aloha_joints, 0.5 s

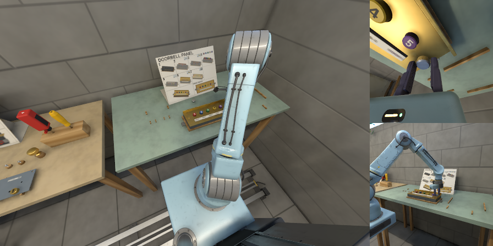R joints 30 34 -13 103 -2 50 54, 453 -320 65, 1 -1 -100, 90 -44 2, 31. Torso joints 475. Base. Camera 9 157 615, 57 -23 -79, -38 -93 0
[0.521, 0.588, -0.229, 1.805, -0.041, 0.880, 0.949, 0.43, 0.475, 0.000, 0.000, 0.000]

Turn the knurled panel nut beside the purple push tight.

[0.695, 0.558, 0.050, 1.845, -0.259, 0.842, 0.100, 0.43, 0.475, 0.000, 0.000, 0.000]
